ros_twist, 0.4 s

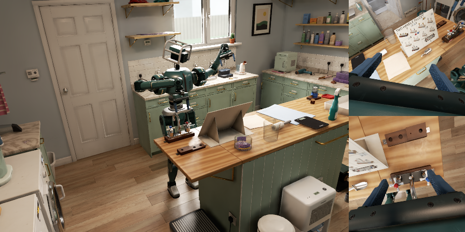R 474 -221 1152, 16 0 -99, -4 -100 0, 90. L 204 431 1379, 73 -37 -57, -63 -69 -36, 110. Base. Camera 1987 -1058 1811, -83 42 -38, 47 88 -6

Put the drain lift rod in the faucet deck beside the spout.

right_twist: {linear: {x: 0.011, y: 0.001, z: 0.023}, angular: {x: -0.01, y: -0.19, z: 0.00}}
right_gripper: {position: 0.090}
left_twist: {linear: {x: 0.000, y: 0.000, z: 0.000}, angular: {x: 0.00, y: 0.00, z: 0.00}}
left_gripper: {position: 0.110}
cmd_vel: {linear: {x: 0.000, y: 0.000}, angular: {z: 0.000}}
